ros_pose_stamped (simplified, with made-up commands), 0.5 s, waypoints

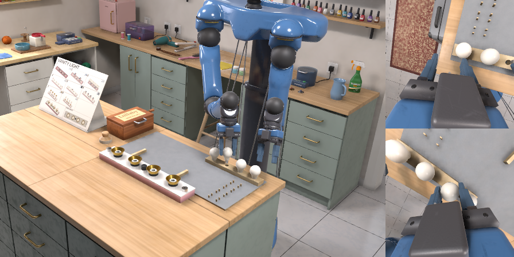R 448 214 90, 15 15 -98, 71 -71 0, 43. L 408 384 107, 46 24 -86, 6 -97 -24, 57. Base. Camera 1858 1199 999, -69 -58 -43, -66 75 4
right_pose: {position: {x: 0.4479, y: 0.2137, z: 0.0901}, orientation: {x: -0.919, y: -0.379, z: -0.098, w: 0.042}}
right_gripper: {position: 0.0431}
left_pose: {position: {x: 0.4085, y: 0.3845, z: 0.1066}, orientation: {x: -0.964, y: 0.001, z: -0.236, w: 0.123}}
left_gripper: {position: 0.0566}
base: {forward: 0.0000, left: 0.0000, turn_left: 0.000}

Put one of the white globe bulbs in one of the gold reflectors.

right_pose: {position: {x: 0.5378, y: 0.1256, z: 0.1257}, orientation: {x: -0.917, y: -0.375, z: -0.130, w: 0.048}}
right_gripper: {position: 0.0362}
left_pose: {position: {x: 0.4389, y: 0.3061, z: 0.1074}, orientation: {x: -0.969, y: 0.002, z: -0.244, w: 0.023}}
base: {forward: 0.0000, left: 0.0001, turn_left: 0.000}
